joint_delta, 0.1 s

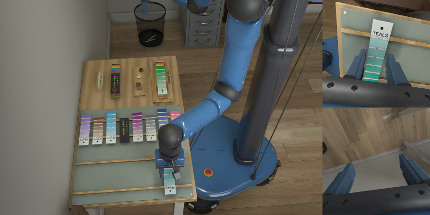R joints 33 15 98 0 -113 -33, 448 -455 94, 0 0 -100, 0 100 0, 94. L joints 51 -5 111 0 -105 -134, 281 467 30, 0 1 -100, 99 13 0, 43. Torso joints 695. Base. Camera 260 1079 1121, 5 -64 -77, -100 -6 -1

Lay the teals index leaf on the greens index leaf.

L499497483500520501500 B500500500
